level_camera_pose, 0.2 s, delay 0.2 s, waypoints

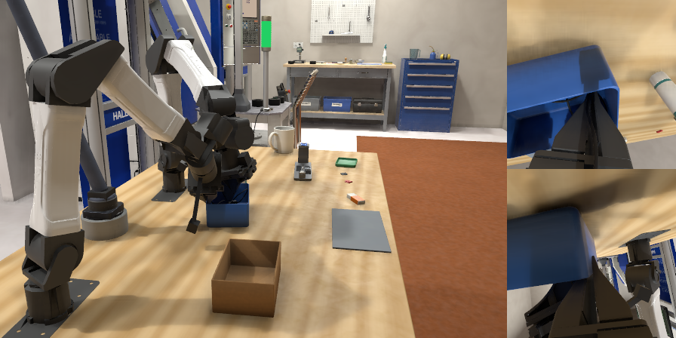R -109 371 960, 0 59 81, -100 1 -1, 3. L -64 391 1041, 32 94 12, 33 -23 91, 1. Camera 422, 0 29 96, 100 0 0
R473593490500559581400501499003 L484598510532594512533477591001

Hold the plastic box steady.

R473593490500559581400501499000 L484597511532594512534477591014
